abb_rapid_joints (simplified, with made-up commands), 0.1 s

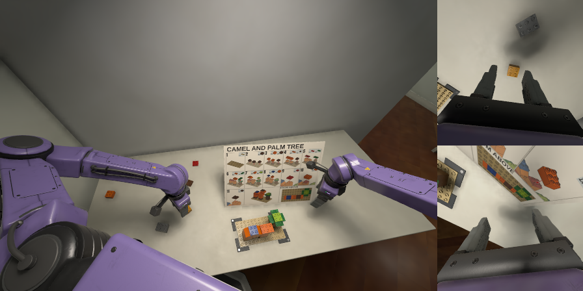R joints 101 40 49 87 83 68 -53, 540 -250 881, 0 0 -100, 97 -25 0, 80. L joints 95 73 50 136 -88 -82 64, 297 257 872, -9 3 -100, 43 90 -1, 49. Torso joints 824. Base. Camera 123 28 1537, 61 23 -76, 35 -93 0
T_ROB_R: MoveAbsJ [100.9,39.8,49.4,87.2,83.3,67.6,-53.2], v10, fine, tool0;
T_ROB_R: g_MoveTo 80.1;
T_ROB_L: MoveAbsJ [95.1,73.4,50.4,135.9,-87.6,-82.0,63.8], v10, fine, tool0;
T_ROB_L: g_MoveTo 48.7;
Set_torso [824.0];
Set_base [0.0,0.0,0.0];

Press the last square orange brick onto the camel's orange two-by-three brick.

T_ROB_L: MoveAbsJ [96.9,90.1,47.7,134.5,-90.4,-82.4,55.3], v800, fine, tool0;
